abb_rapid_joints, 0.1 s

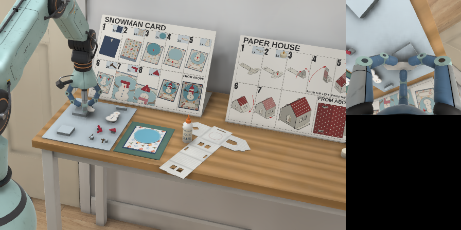R joints -20 51 78 -5 43 -22, 538 209 27, 1 0 -100, 70 71 1, 27, tips 0 -22 132, 18 9 132, -19 11 133. Torso joints 244. Base. Camera -719 -980 1014, 72 47 -50, 57 -82 5
MoveAbsJ [-20.0,50.6,77.6,-4.8,42.7,-22.0], vmax, fine, tool0;
g_MoveTo 27.2;
Set_thumb [0.0,-21.8,132.4];
Set_index [18.3,9.4,131.8];
Set_middle [-19.5,11.2,132.6];
Set_torso [243.6];
Set_base [0.0,0.0,0.0];

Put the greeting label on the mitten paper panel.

MoveAbsJ [-20.4,46.4,85.7,-5.2,38.9,-29.7], vmax, fine, tool0;
g_MoveTo 12.5;
Set_thumb [0.0,-21.2,132.0];
Set_index [15.7,9.6,130.7];
Set_middle [-15.5,8.2,130.6];
Set_base [-0.1,0.0,0.0];
